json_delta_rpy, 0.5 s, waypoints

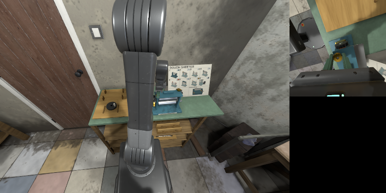R 422 -153 190, 0 0 -100, 98 -21 0, 28. Base. Head -5 44. Camera -88 -8 684, 71 -7 -70, -9 -100 0

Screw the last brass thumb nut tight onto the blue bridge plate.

{"arm": {"position": {"x": -0.3, "y": -0.2, "z": 0.5}, "rotation": {"roll": -0.1, "pitch": 0.1, "yaw": -60.3}, "grip": 0.00}, "base": {"forward": 0.0, "left": -0.1, "turn_left": 0.0}}
